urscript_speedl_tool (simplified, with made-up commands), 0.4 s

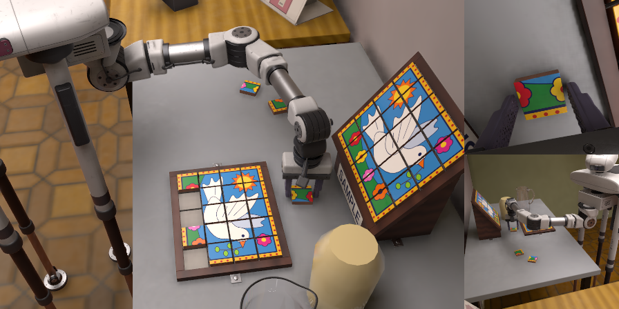R 169 939 752, 0 100 -1, -100 0 2, 59. Base. Camera 960, 0 73 68, 100 1 0

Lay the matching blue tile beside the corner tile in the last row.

speedl(in_tool([0.000, 0.000, 0.003, 0.00, 0.00, -0.01]), a=5)
rq_move(148)
set_base([0.000, 0.000, 0.000])
